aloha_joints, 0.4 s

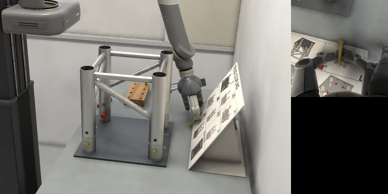R joints -27 73 -12 91 -47 6 -28, 656 119 44, 31 -14 -94, -9 98 -18, 22, tips 0 -24 158, 30 124 157, 0 22 160, -30 122 159. Torso joints 979. Base. Camera 629 -1359 775, -12 91 -41, 99 15 4
[-0.474, 1.271, -0.212, 1.586, -0.829, 0.101, -0.489, 0.14, 0.000, -0.024, 0.158, 0.030, 0.124, 0.157, 0.000, 0.022, 0.160, -0.030, 0.122, 0.159, 0.979, 0.000, 0.000, 0.000]

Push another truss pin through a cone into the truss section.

[-0.472, 1.272, -0.210, 1.585, -0.829, 0.101, -0.491, 0.07, 0.000, -0.018, 0.158, 0.030, 0.124, 0.157, 0.000, 0.014, 0.160, -0.030, 0.124, 0.157, 0.979, 0.000, 0.000, 0.000]
